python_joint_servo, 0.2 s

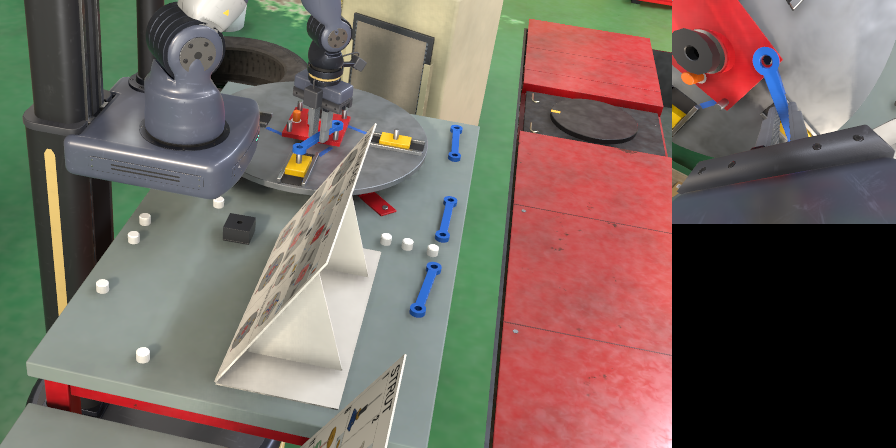R joints -39 36 122 3 21 -31, 279 187 106, -1 2 -100, 92 -39 -2, 15. Torso joints 584. Base. Camera 546 -1459 1011, -11 82 -56, 98 19 9
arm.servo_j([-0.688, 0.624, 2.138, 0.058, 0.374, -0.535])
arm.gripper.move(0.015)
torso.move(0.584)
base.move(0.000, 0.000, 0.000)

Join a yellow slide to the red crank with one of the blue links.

arm.servo_j([-0.689, 0.636, 2.137, 0.060, 0.363, -0.537])
arm.gripper.move(0.000)
